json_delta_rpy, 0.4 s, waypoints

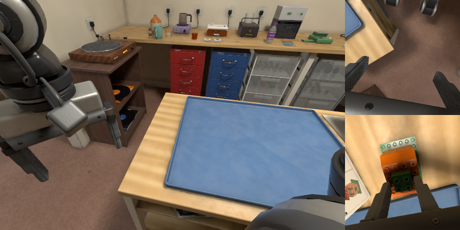R -80 -738 917, 1 0 -100, -64 77 0, 39. L 342 -9 997, 0 0 -100, 0 100 0, 110. Base. Camera 112 -47 1225, 65 -43 -62, -55 -84 0

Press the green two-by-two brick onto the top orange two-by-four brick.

{"right": {"position": {"x": 2.6, "y": 22.2, "z": 70.0}, "rotation": {"roll": -0.5, "pitch": 0.3, "yaw": -0.1}}, "left": {"position": {"x": 0.1, "y": 0.3, "z": 0.0}}, "base": {"forward": 0.0, "left": -0.1, "turn_left": 0.0}}
